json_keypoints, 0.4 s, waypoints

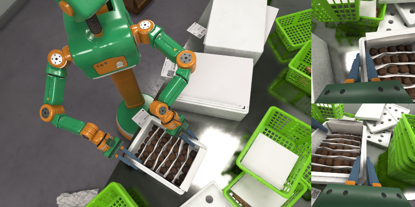R 529 -18 117, 65 55 -53, 65 -76 0, 16. L 513 225 117, 48 42 -77, 65 -76 -1, 16. Camera 706 101 1011, -41 3 -91, 29 95 -10
{"right": {"points": [451.0, -83.9, 180.5, 517.0, -4.0, 117.3, 540.5, -31.7, 117.3]}, "left": {"points": [455.9, 174.0, 209.6, 525.1, 210.9, 117.1, 501.8, 238.2, 117.5]}}

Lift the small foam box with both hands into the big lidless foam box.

{"right": {"points": [426.7, -56.8, 252.4, 494.3, 21.1, 189.5, 513.7, -1.3, 189.5]}, "left": {"points": [430.6, 202.8, 281.1, 497.1, 242.6, 188.3, 478.6, 264.1, 188.6]}}
